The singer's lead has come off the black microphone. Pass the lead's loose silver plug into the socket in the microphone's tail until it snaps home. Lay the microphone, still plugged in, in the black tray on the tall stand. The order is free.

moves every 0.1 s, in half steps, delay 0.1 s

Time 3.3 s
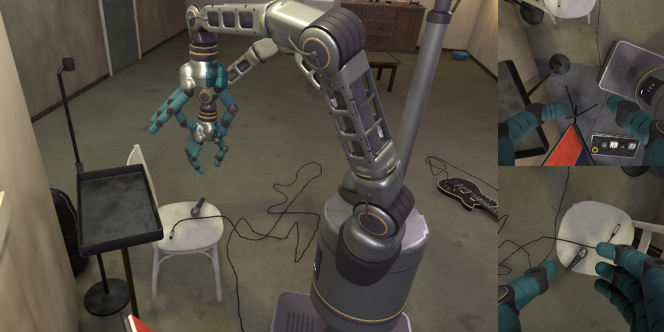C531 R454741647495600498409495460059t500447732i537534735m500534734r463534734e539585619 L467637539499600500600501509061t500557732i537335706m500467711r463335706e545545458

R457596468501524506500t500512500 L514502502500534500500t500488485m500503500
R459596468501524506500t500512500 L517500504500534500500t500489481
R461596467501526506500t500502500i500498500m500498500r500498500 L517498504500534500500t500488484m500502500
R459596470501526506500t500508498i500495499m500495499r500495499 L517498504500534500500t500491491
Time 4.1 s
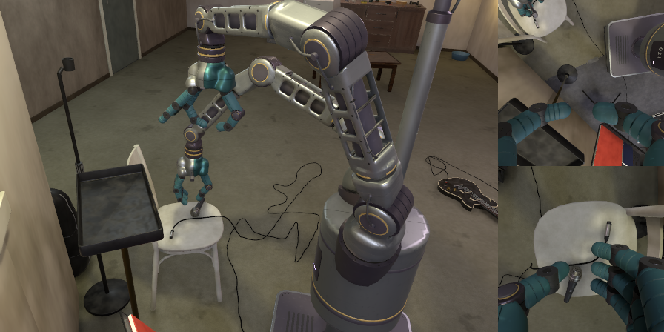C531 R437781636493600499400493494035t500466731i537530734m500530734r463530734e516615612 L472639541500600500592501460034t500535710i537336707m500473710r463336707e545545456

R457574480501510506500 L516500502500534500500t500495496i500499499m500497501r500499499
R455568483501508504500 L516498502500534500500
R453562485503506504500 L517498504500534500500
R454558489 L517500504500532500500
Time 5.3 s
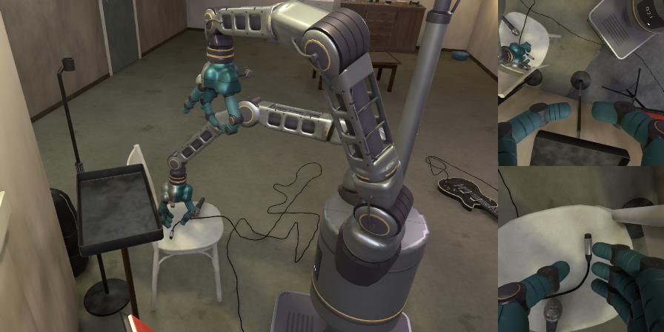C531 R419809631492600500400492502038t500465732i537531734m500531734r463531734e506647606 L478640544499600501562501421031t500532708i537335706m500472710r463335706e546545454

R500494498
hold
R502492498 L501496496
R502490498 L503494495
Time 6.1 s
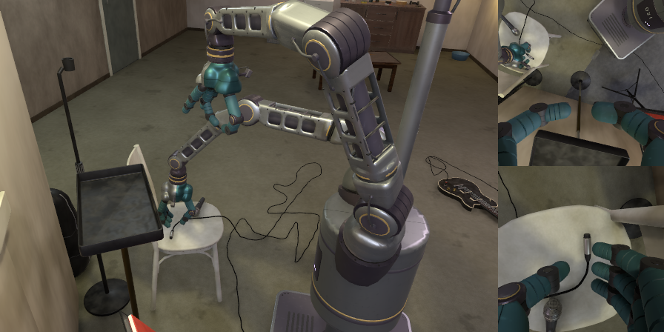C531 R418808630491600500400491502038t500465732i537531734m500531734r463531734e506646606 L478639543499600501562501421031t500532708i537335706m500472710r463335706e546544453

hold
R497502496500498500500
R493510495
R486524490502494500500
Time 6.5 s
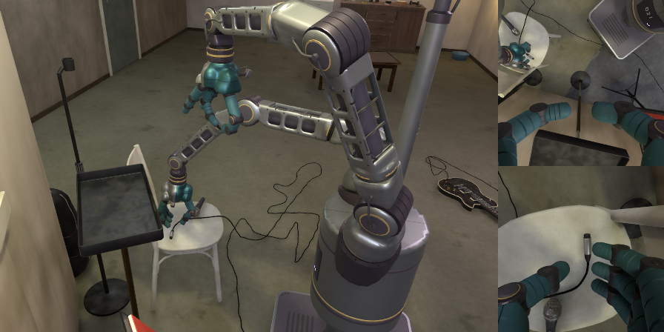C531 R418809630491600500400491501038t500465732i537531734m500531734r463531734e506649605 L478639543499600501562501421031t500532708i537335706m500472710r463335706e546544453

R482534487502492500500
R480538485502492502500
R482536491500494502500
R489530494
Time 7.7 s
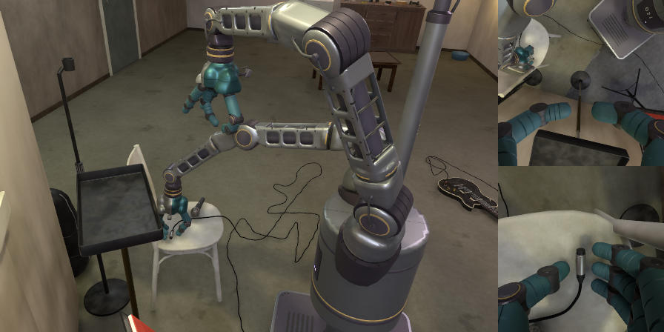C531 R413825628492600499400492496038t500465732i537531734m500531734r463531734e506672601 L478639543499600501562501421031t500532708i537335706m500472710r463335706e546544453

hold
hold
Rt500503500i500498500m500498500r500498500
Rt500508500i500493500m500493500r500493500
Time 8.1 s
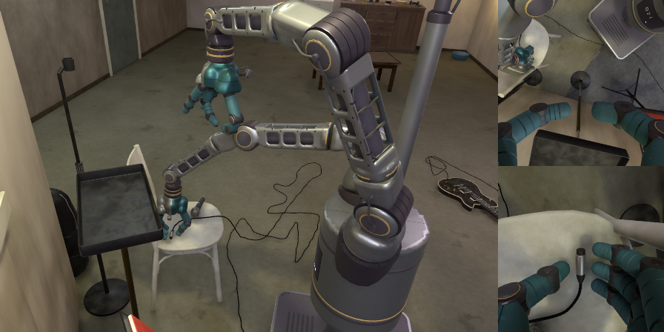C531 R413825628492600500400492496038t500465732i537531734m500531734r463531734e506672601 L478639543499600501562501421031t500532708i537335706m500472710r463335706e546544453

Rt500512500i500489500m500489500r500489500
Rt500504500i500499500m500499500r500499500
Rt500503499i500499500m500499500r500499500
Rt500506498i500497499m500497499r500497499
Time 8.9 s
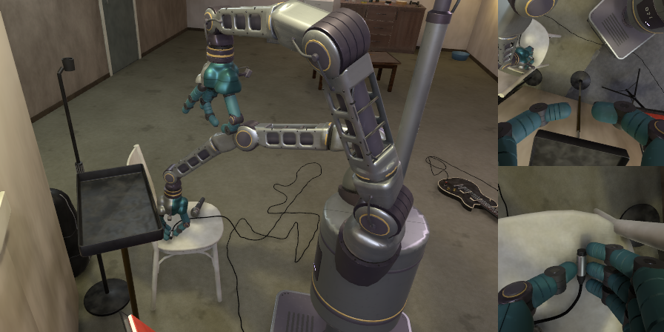C531 R413826628492600500400492496014t500479730i537521733m500521734r463520733e506672601 L478640543499600501562501421031t500532708i537335706m500472710r463335706e546544453

Ri500498499
Rr500499499
Rr500499500
Ri500498500
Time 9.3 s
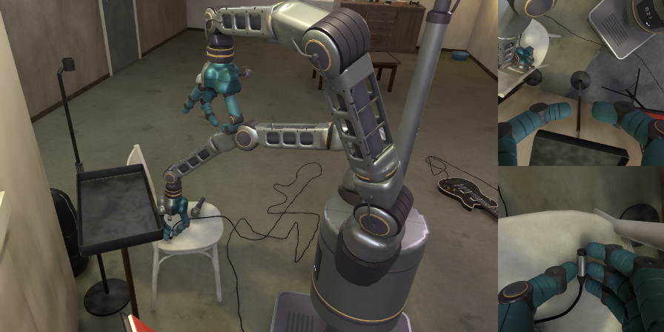C531 R413826628492600500400492496013t500480730i537520733m500521734r463519733e506672601 L478639543499600501562501421031t500532708i537335706m500472710r463335706e546544453

hold
Rm500496499r500499500
hold
hold
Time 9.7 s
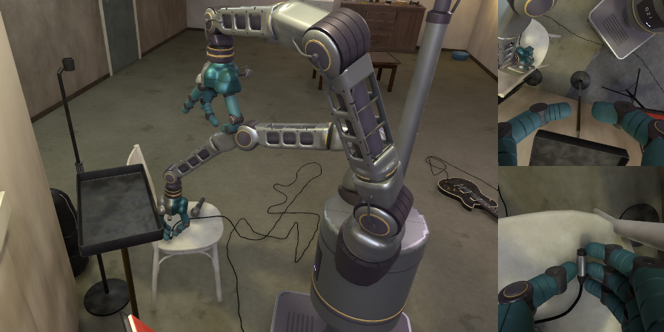C531 R413826628492600500400492496013t500480730i537520734m500521734r463518733e506672601 L478639543499600501562501421031t500532708i537335706m500472710r463335706e546544453

Ri500497499
hold
hold
hold
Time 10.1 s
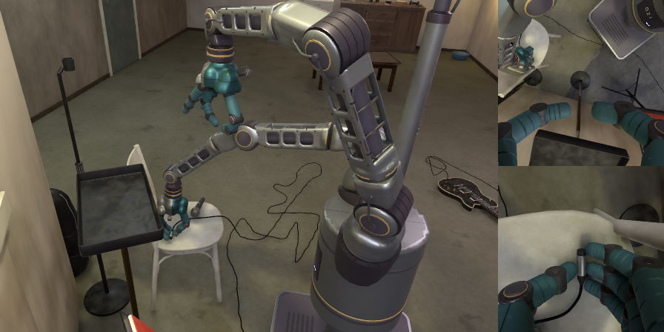C531 R412826628491600500400491496012t500480730i537520734m500521734r463518733e506672601 L478639543499600501562501421031t500532708i537335706m500472710r463335706e546544453

hold
hold
hold
hold
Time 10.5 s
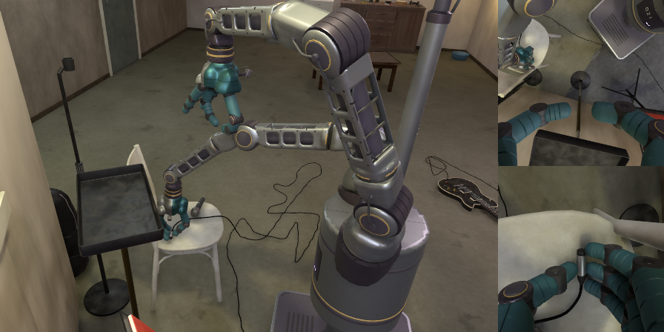C531 R412826628491600500400491496012t500480730i537520734m500521734r463518733e506672601 L478639543499600501562501421031t500532708i537335706m500472710r463335706e546544453

hold
R510494497
R518490495
R530486496
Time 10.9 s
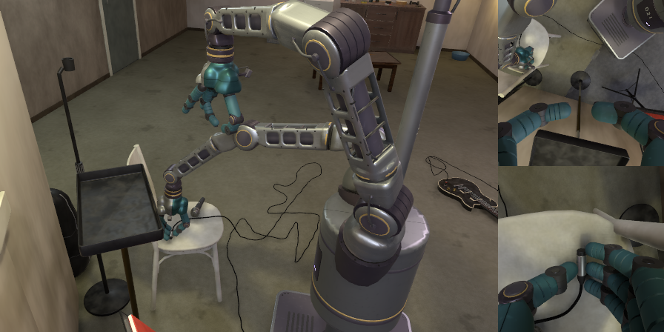C531 R413826627492600500400491496012t500480730i537519734m500521734r463518733e506669602 L478640543499600501562501421031t500532708i537335706m500472710r463335706e546544453

R542484494500504500500
R557486491500506500500r500499500
R565492490500510500500t500499501i500501501m500500501r500501501
R569494490500510498500t500499501
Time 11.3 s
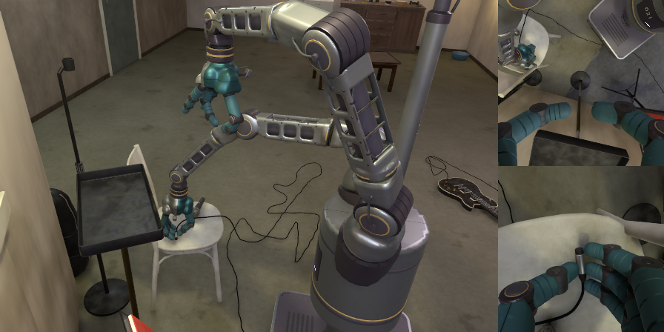C531 R420824626490600500400490498007t500482729i537518733m500518733r463518733e505658604 L478639543500600501562501421031t500532708i537335706m500472710r463335706e546544453

R569496488499510496500
R569496490499510496500r500499500
R569498490499510496500m500499500
R567498488499510496500i500499500
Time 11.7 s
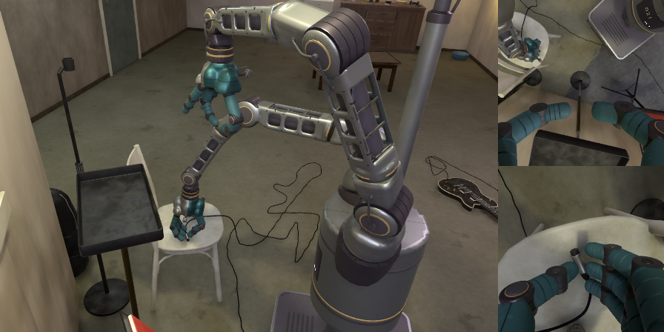C531 R434824625490599502401490505010t500481730i537519734m500519734r463519734e506646605 L478640543500600501562501421031t500532708i537335706m500472710r463335706e546545453

R565498488499510496500
R557500491497508496500 L502498498500500500500
R549502493
R534504495499502496500
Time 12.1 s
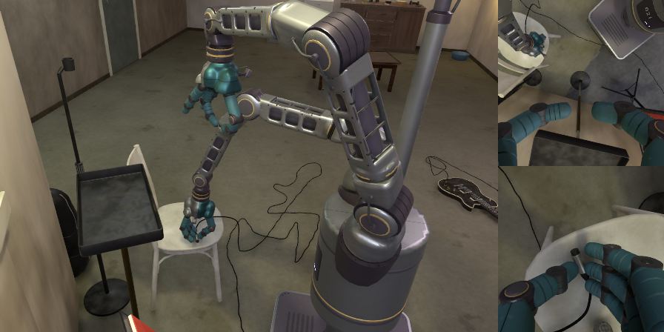C531 R448824623490599502401490512009t500481730i537518734m500518734r463519734e507638606 L478640543500600500562501421031t500532708i537335706m500472710r463335706e546545454

R521504495
R512504498t500497501i500503500m500502500r500501500
Rt500492501i500507500m500506500r500505500
Rt500489502i500509501m500508500r500508500
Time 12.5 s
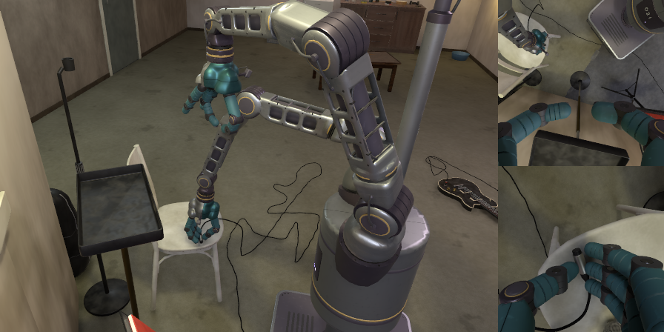C531 R451825622491600502401490513011t500480730i537519734m500520734r463520734e507638605 L478640543500600500562500421031t500532708i537335706m500472710r463335706e546545454

Ri500507501m500508501
Rm500506501r500506501
Rt500497501m500502500r500504501
Rt500497501r500503501
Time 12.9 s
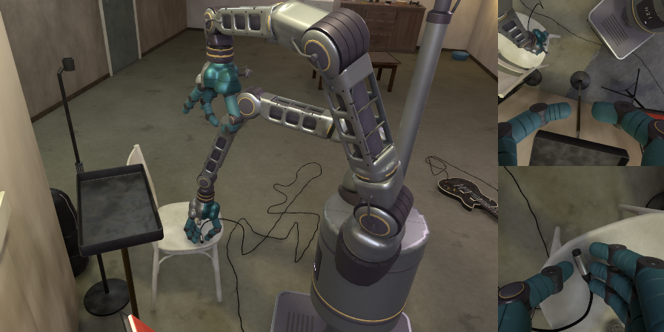C531 R452825622492600502401491513029t500472731i537527735m500529735r463528734e507638605 L478640543500600500562501421031t500532708i537335706m500472710r463335706e546545454

Rm500499500r500501500
Rt500497501r500499500
Rt500496501
hold
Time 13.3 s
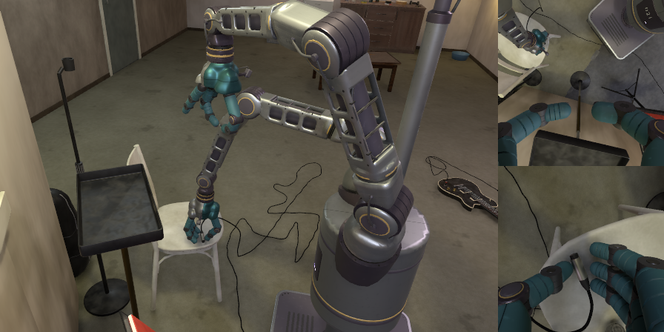C531 R452825622492600502401492513029t500471732i537527735m500528735r463529735e507638605 L478640543500600500562501421031t500532708i537335706m500472710r463335706e546545454

hold
hold
Ri500501500
Rt500490500i500506500m500506500r500505500
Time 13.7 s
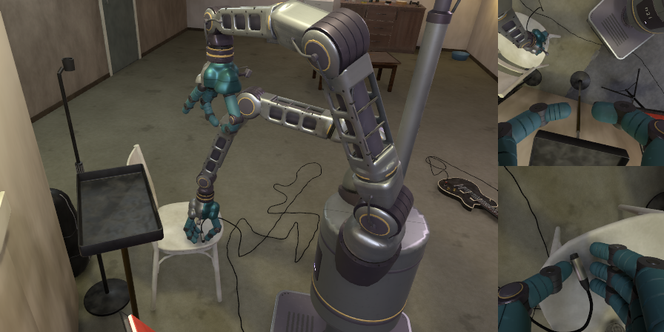C531 R452825622492600502401492513030t500470732i537527735m500528735r463528735e507638605 L478640543500600500562501421031t500532708i537335706m500472710r463335706e546545454

Rt500484500i500510500m500510500r500509500
Rt500484500i500509500
Rt500487500
hold
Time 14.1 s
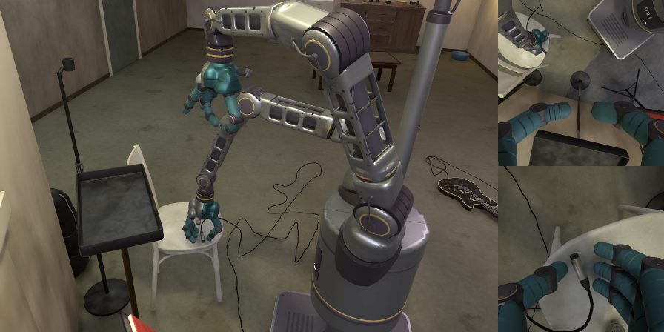C531 R452825622492600502401492513049t500459731i537535735m500536735r463536735e507638605 L478640543500600500562501421031t500532708i537335706m500472710r463335706e546545454

hold
R502492498t500497501
R502484498t500499501
R500466498500500502500t500503501 L502508498500504500500
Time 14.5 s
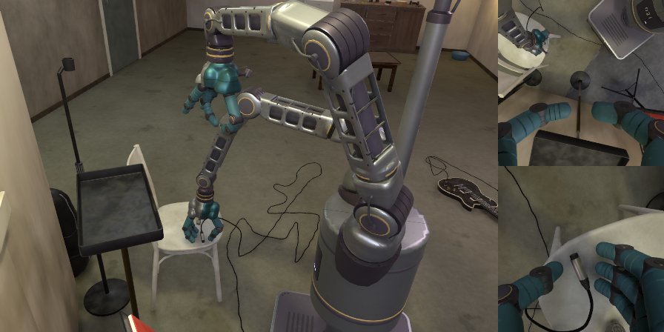C531 R452825622492600502401492513057t500453731i537537735m500538735r463537735e507638605 L478640543500600500562501421031t500532708i537335706m500472710r463335706e546545454

R500448500t500506500 L502524500498510500500
R500436500t500506500 L501560504498520502500
R500432502 L499594508497532505500
R498436510t500503500 L498622510497540505500
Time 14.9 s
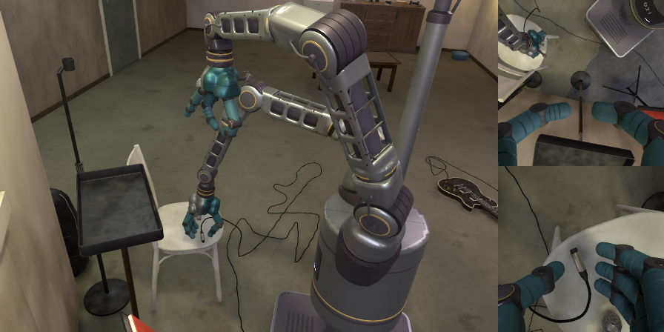C531 R452815622490600502401490513052t500457732i537538735m500538735r463537735e509627605 L478648544499600499554500416031t500532708i537335706m500472710r463335706e543546455

R496444527 L496632513497542505500
R493458550500502498500 L496636511497542505500
R489470572 L498636510497544507500e445532522
R485482591502504500500 L498636514499544506500
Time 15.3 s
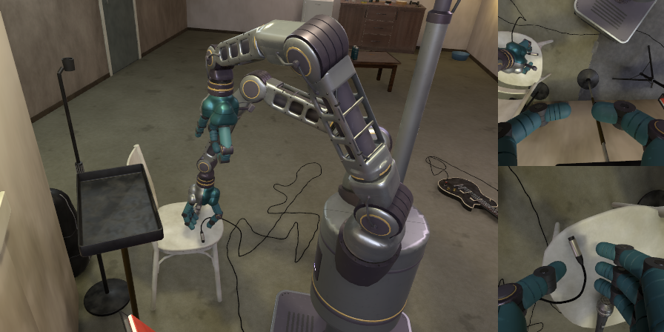C531 R451806627490600502401490513050t500459732i537538735m500538735r463537735e512622608 L477671546497600496530497405031t500531708i537335706m500472710r463335706e536550460

R482490606 L498634516499544506500
R480494612502504502500 L497630521499544506500
R483494616504504501500 L496626525499542506500
R483494614505504503500 L493622533501542506500
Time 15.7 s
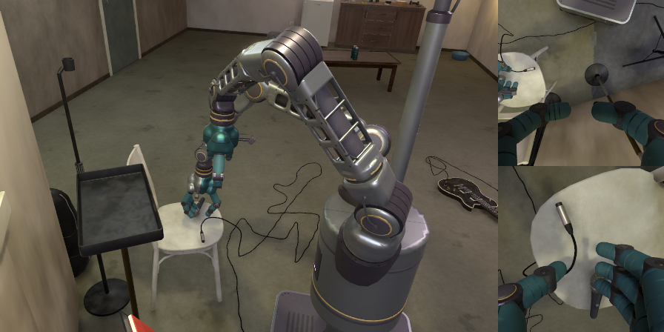C531 R447804650492600503402491516050t500460732i537538735m500538735r463537735e517629620 L475702551493600494496494400031t500531708i537335706m500472710r463335706e521560470

R481494614505504503500 L492618538501540506500
R484494610505504503500 L490614544501540506500
R484496595505504503500 L490612552499540508500
R489494572 L487608559499538508500
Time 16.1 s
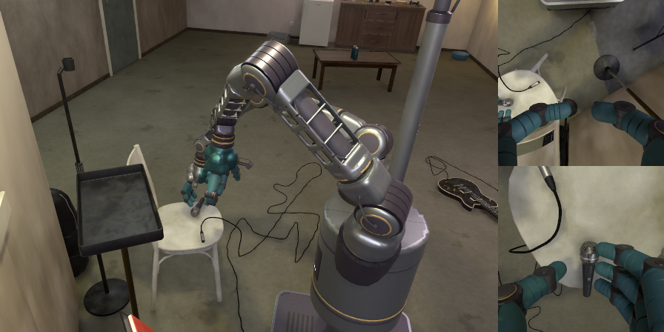C531 R444804670492600505402491518050t500460732i537538735m500538735r463537735e520637627 L474724558490599494472491404031t500531708i537335706m500472710r463335706e513569479

R493496548505502503500 L487604565501538506500
R495494523 L484598569501536506500
L483596575501536508500e465586574
L482592582501536508500e471590575
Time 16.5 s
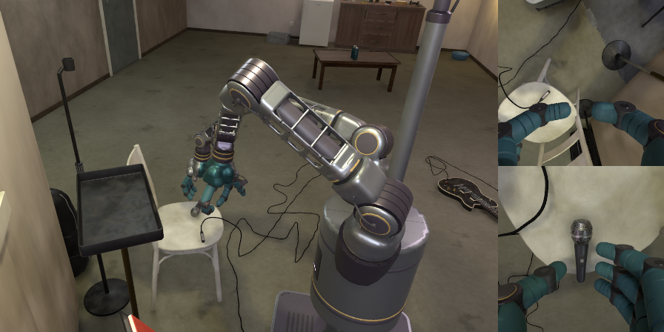C531 R442804682491599506402490519050t500460732i537538735m500538735r463537735e522643631 L470748572486599494445488417031t500531708i537335706m500472710r463335706e503589499

R502496498 L483590586503536508500
L481588588503534508500
L481588588501534508500
L479588588501534508500
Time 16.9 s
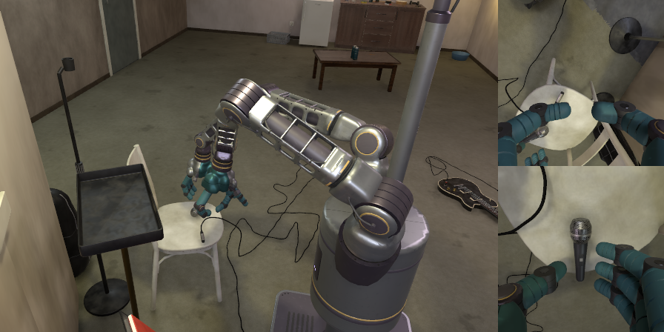C531 R442804682490599507402489519050t500460732i537538735m500538735r463537735e522642630 L467765587484599496429485431031t500531708i537335706m500472710r463335706e499603510

L479590588503536508500
L479590588503536508500
L479588588503534508500
L479588586503534508500
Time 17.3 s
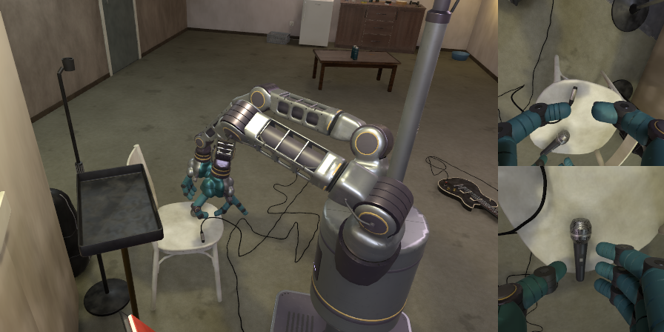C531 R442804682490599507402489519050t500460732i537538735m500538735r463537735e522642630 L462786607482598497413482454031t500531708i537335706m500472710r463335706e500631528

L480588582505532507500
L480586566505526507500
L481580545505516509500
L482564525507508507500
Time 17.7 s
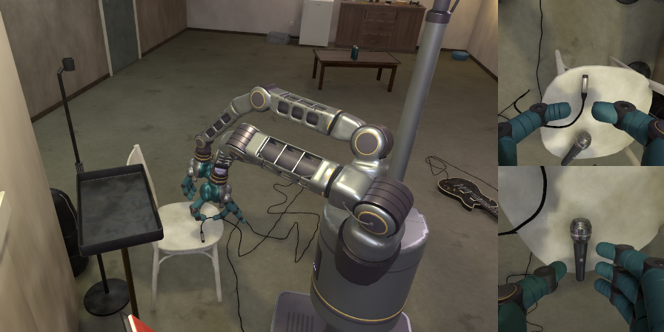C531 R442804682490599507402489519050t500460732i537538735m500538735r463537735e522642630 L459804622481598499406481472031t500531708i537335706m500472710r463335706e504655537

L487544510507504507500
L490522501
hold
hold
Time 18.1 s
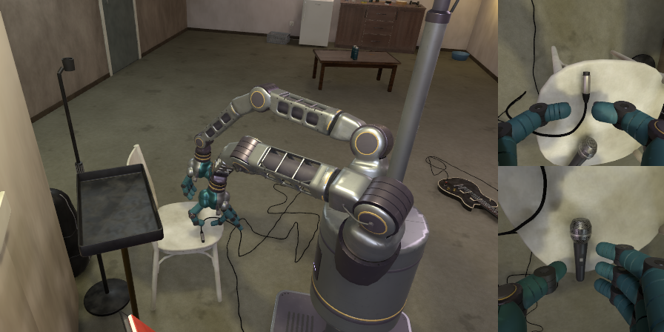C531 R442804682490599507402489519050t500460732i537538735m500538735r463537735e522642630 L456812625479598501406480474031t500531708i537335706m500472710r463335706e506661538

hold
hold
hold
hold
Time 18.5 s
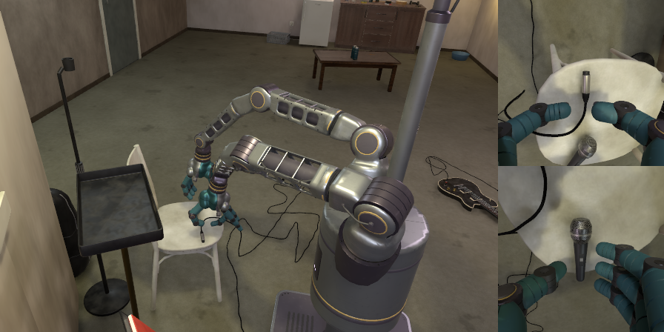C531 R442804682490599507402489519050t500460732i537538735m500538735r463537735e522642630 L456813625478597503406479474031t500531708i537335706m500472710r463335706e506660538

L500494498
hold
L500494500
hold
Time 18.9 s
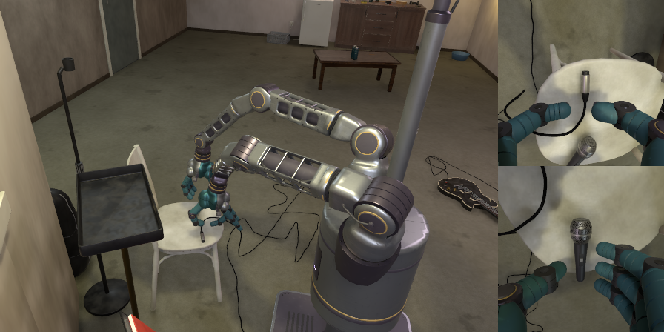C531 R442804682490599507402489519050t500460732i537538735m500538735r463537735e522642630 L456812625478597503406479474031t500531708i537335706m500472710r463335706e505660538

hold
hold
R500502502 L497504496e499526496
R501514506 L495514493500502500500
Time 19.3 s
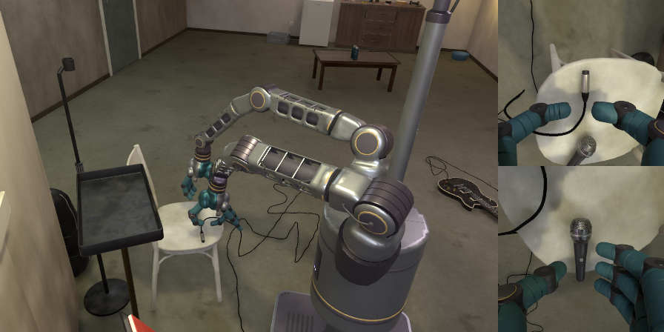C531 R442804682490599507402489519050t500460732i537538735m500538735r463537735e522642630 L456812625478597503406479474031t500531708i537335706m500472710r463335706e506660538

R502534512 L488532490500504500500
R501546518500502500500 L484544490500506500500
R499548518 L484550488
R498544512 L486548490502504502500
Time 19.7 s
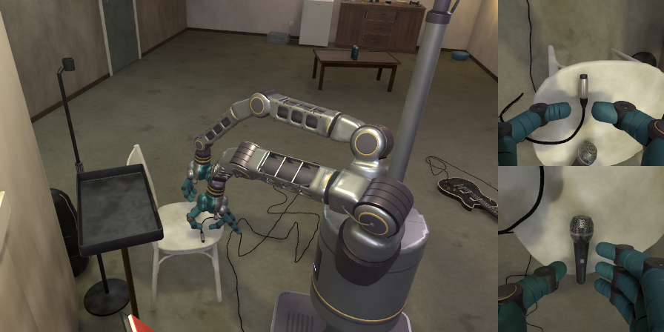C531 R442812685491599506402490519050t500460732i537538735m500538735r463537735e522654631 L453820623479598502405480477031t500531708i537335706m500472710r463335706e506670537

R499534506502500502500 L489538492
R498526500 L491528495502502502500
R498524500 L494522499
R500524502 L496516499
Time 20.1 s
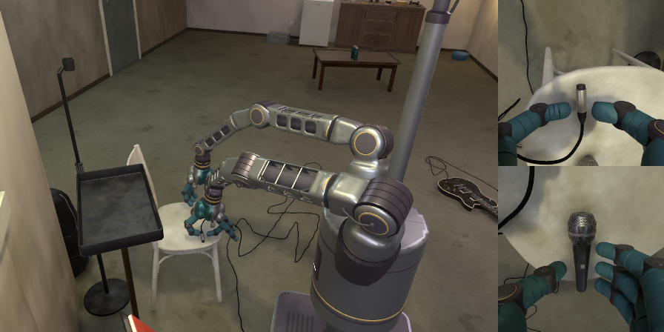C531 R442819686492599506402490519050t500460732i537538735m500538735r463537735e522663631 L451828623479598503404480478031t500531708i537335706m500472710r463335706e508678537

R500524500 L498512498
R500518500 L500504500
R500510498 L502500500
R502504500
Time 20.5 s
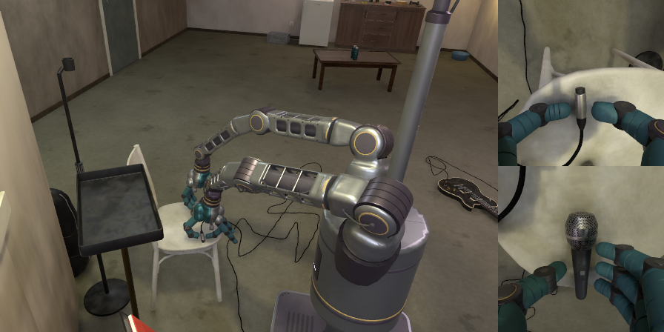C531 R441825687492599507402490519050t500460732i537538735m500538735r463537735e522669630 L450831623479598504405480478031t500531708i537335706m500472710r463335706e509681538

hold
hold
hold
Rt500505500i500495500m500494500r500494500 Lt500496500m500504500
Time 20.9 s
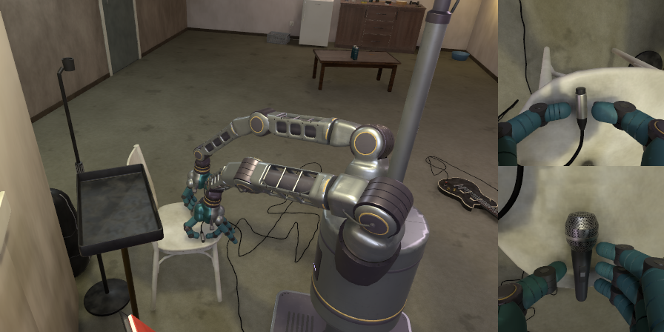C531 R441825687491599507402490519050t500460732i537538735m500538735r463537735e522670630 L450831623478598504405480478031t500531708i537335706m500472710r463335706e509681538

hold
Rt500505500i500495500r500494500 Lt500496500m500505500
R500498498t500505500i500495500m500494500r500494500 Lt500496500m500505500
Rt500505500i500495500m500494500r500494500 Lm500504500
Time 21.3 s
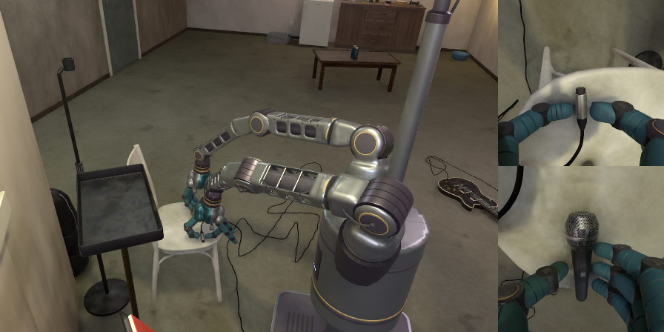C531 R441825687491599507402490519041t500464732i537533735m500532735r463532735e522670630 L450831623478598504405480478024t500528708i537335706m500476710r463335706e509681538

Rt500505500i500495500m500494500r500494500 Lt500497500m500505500
Rt500505500i500495500m500494500r500494500 Lt500496500m500504501
Rt500504500i500499500m500499500r500494500 Lt500496500m500504501
Rt500499500r500494499 Lt500500499m500501500
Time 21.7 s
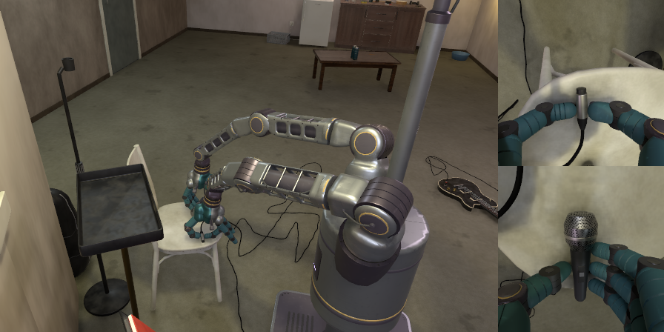C531 R441825687491599507402490519029t500469732i537528735m500526735r463525735e522670630 L450831623478598504405480478015t500525708i537335706m500481711r463335706e509681538

Rt500504499i500497499m500496499r500498499 Lt500496497i500503503m500508495r500503503
Rt500512495i500491497m500491497r500494497 Lt500491494i500508507m500516490r500508507
Rt500521492i500487496m500488496r500490496 Lt500487492i500510508m500522486r500510508
Rt500524491i500487496m500487496r500489496 Li500511509m500520488r500511509
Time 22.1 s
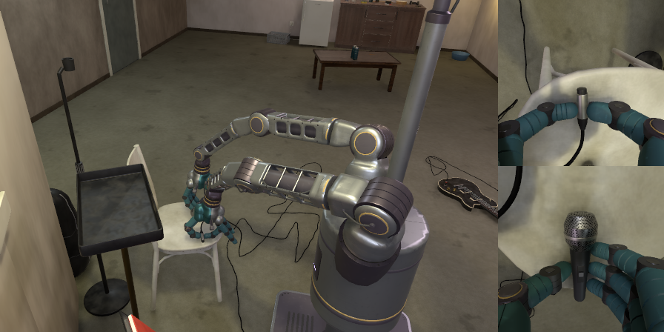C531 R441825687491599507402490519026t500470731i537527734m500525735r463522734e522670630 L450831623478598504405480478011t500523707i537340711m500484709r463340711e509681538

Lt500486493i500510508m500521489r500510508
Rt500522492r500489496 Li500510507r500510507
Li500511507r500511507
Li500508506r500508506
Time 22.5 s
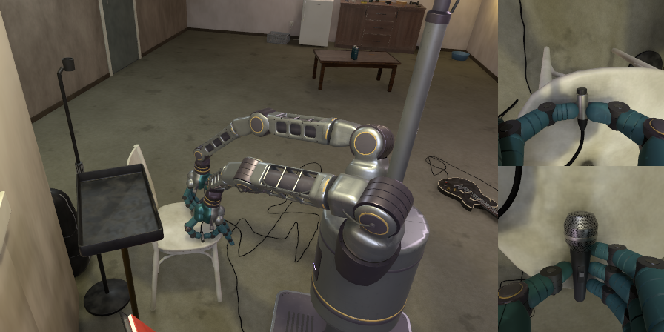C531 R441825687491599507402490520025t500471731i537526734m500524735r463522734e522670630 L450831623478598504405480478010t500522707i537352720m500484709r463352720e509681538

Li500510506m500521488r500510506
hold
Li500503502r500503502
Li500503502r500503502
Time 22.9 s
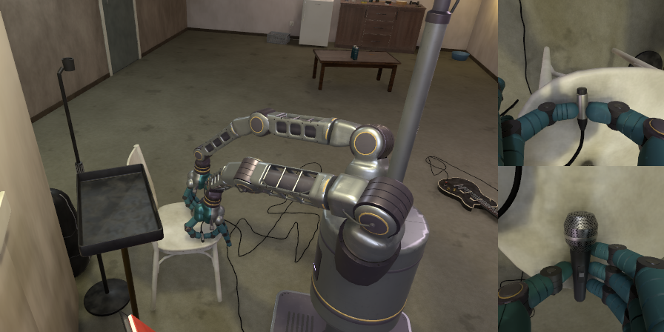C531 R441825687491599507402490519025t500471731i537526734m500524735r463522734e522670630 L450831623478598504405480478010t500522707i537365728m500484710r463365728e509681538

hold
Li500501500r500501500
hold
Li500500499r500501500
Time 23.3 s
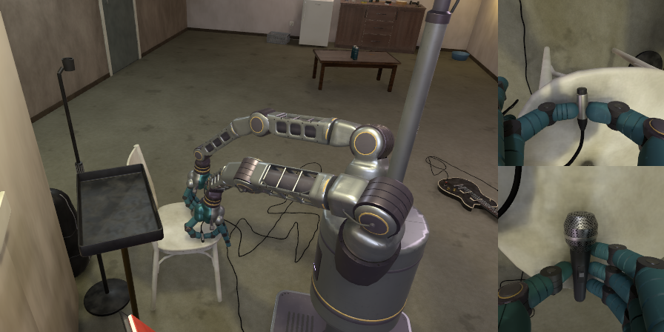C531 R441825687491599507402490519025t500471731i537526734m500524735r463522734e522670630 L450831623478598504405480478010t500522707i537367729m500484710r463366729e509680538

Lt500490495i500502501m500516491r500502501
Lt500497498i500501501m500506497r500501500
Lt500501500m500500501r500499500
Lt500501500m500499500r500499500
